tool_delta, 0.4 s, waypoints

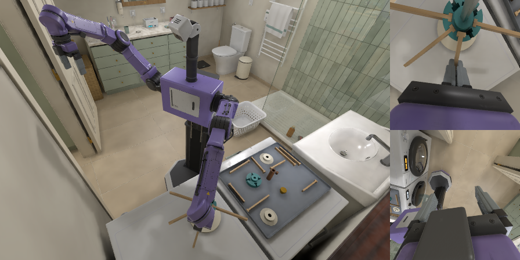R -544 441 832, 0 100 0, -88 0 48, 94. L 58 844 299, 7 98 19, 95 0 -32, 7. Base. Camera 1022, 3 70 71, 100 -4 0

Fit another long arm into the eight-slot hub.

R500500500 L503500516500500501493 B500500500
